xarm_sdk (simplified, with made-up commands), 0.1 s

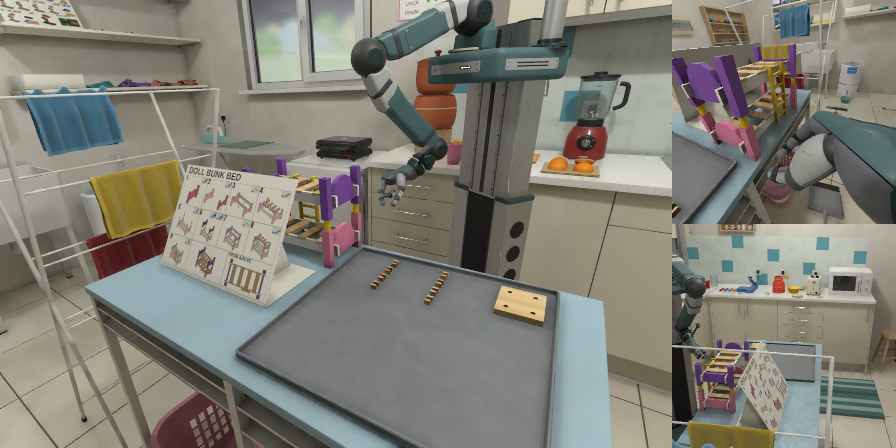R 337 21 117, 49 50 -71, 67 -74 -5, 7, tips 15 31 125, 15 63 126, 6 43 74. Base. Camera 850 930 462, -32 -87 -37, -93 36 -4
arm.set_servo_cartesian([336.8, 20.9, 116.6, -175.9, -44.2, 39.5])
arm.set_gripper_position(65)
arm.move_thumb(15.2, 30.7, 124.6)
arm.move_index(15.4, 62.7, 125.8)
arm.move_middle(6.4, 43.4, 73.8)
base.move(0.0, 0.0, 0.0)

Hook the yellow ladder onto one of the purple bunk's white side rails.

arm.set_servo_cartesian([321.8, 21.3, 130.6, -175.9, -44.5, 39.3])
arm.move_thumb(15.4, 30.9, 124.5)
arm.move_index(15.3, 62.5, 125.8)
arm.move_middle(6.3, 43.3, 73.8)
